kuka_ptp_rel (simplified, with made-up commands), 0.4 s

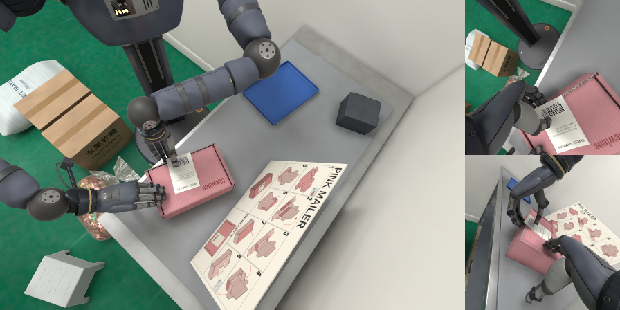R joints 71 58 -96 92 136 -38 -83, 516 -189 929, 12 26 -96, 14 95 28, 96, tips 15 -12 123, 21 107 124, 4 108 125, -13 107 122, -28 103 103. L joints 73 4 -91 94 70 -88 -91, 451 -66 940, 64 -1 -77, 77 -1 64, 30, tips 15 -25 124, 21 -70 125, 4 -69 125, -12 -70 121, -27 -72 109. Torso joints 769. Camera 716 -47 1617, -28 21 -94, 44 90 7

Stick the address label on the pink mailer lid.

L: PTP_REL {A1 -0.03, A2 0.18, A3 -0.01, A4 0.43, A5 -0.04, A6 -0.08, A7 0.24}
